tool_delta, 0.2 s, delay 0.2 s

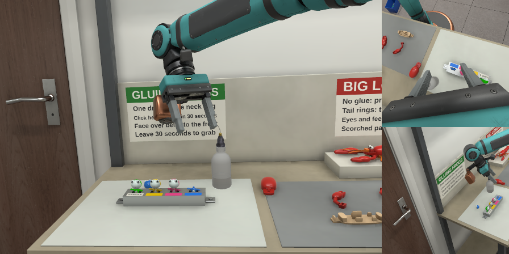R 6 148 745, 23 84 -49, -89 -2 -45, 72. Camera 1122, -1 20 98, 100 5 0

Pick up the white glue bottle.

R509439479459504563500
